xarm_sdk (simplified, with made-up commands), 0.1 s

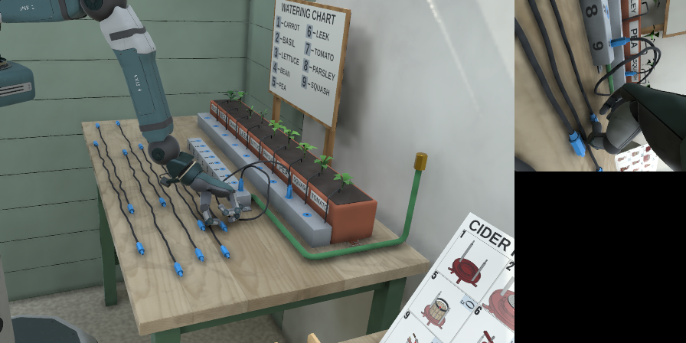R 239 -605 830, -32 -51 -80, 82 -57 4, 10, tips 18 30 106, 17 65 108, 7 44 74. Base. Camera -662 -1162 1427, 81 43 -39, 49 -87 6
arm.set_servo_cartesian([239.2, -605.0, 829.7, 177.4, 37.0, 54.0])
arm.set_gripper_position(85)
arm.move_thumb(17.6, 29.7, 106.4)
arm.move_index(17.5, 64.7, 108.0)
arm.move_middle(6.5, 43.9, 73.8)
base.move(0.0, 0.0, 0.0)

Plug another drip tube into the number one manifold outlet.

arm.set_servo_cartesian([238.3, -603.8, 821.3, 177.4, 37.0, 54.0])
arm.set_gripper_position(86)
arm.move_thumb(17.2, 29.3, 106.5)
arm.move_index(17.4, 64.4, 107.9)
arm.move_middle(6.5, 44.0, 73.6)
